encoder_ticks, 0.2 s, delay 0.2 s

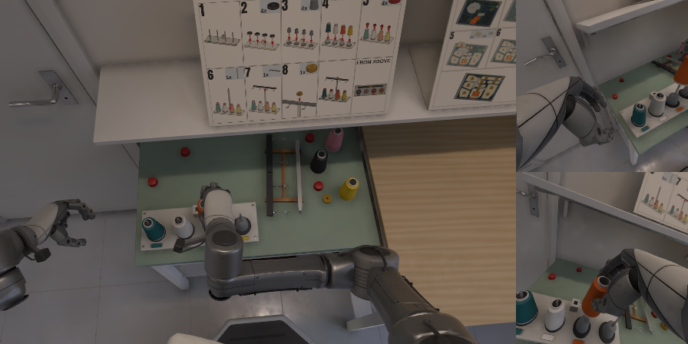R joints 30 12 -76 111 -19 -93 99, 486 103 945, 24 27 -93, 96 -18 20, 35, tips 14 25 134, 26 76 135, 7 76 136, -11 46 60. L joints 0 91 -45 124 25 -15 76, 454 400 953, -3 -34 -94, -100 9 0, 47, tips 13 -19 134, 26 -82 135, 7 -82 135, -11 -44 71. Torso joints 848. Base. Camera 151 -5 1884, 41 -3 -91, -8 -100 0
2394,2179,1186,3313,1832,989,3172,35,14,25,134,26,76,135,7,76,136,-11,46,60,2048,3084,1534,3456,2336,1874,2918,47,13,-19,134,26,-82,135,7,-82,135,-11,-44,71,848,0,0,2048

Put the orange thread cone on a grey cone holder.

2387,2179,1180,3289,1826,1007,3178,20,15,41,130,25,68,133,7,67,132,-11,46,60,2048,3084,1534,3456,2336,1874,2918,47,14,-19,134,26,-82,135,7,-82,135,-11,-44,72,848,0,0,2048
